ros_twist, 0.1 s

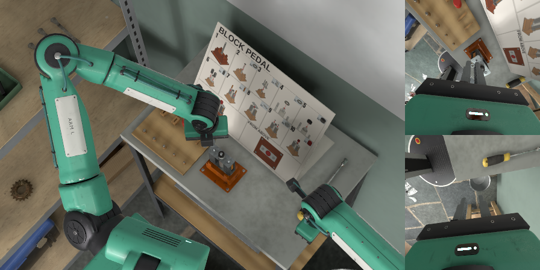R 426 -145 203, -1 1 -100, 100 0 -1, 29. L 449 224 168, 0 0 -100, 69 -73 0, 9. Base. Camera -24 -319 1857, 26 31 -91, 65 -75 -7

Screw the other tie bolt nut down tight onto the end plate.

right_twist: {linear: {x: 0.000, y: 0.000, z: 0.000}, angular: {x: 0.00, y: 0.00, z: 0.00}}
right_gripper: {position: 0.029}
left_twist: {linear: {x: 0.016, y: -0.029, z: -0.020}, angular: {x: 0.03, y: 0.01, z: 0.35}}
left_gripper: {position: 0.000}
cmd_vel: {linear: {x: 0.000, y: 0.000}, angular: {z: 0.00}}
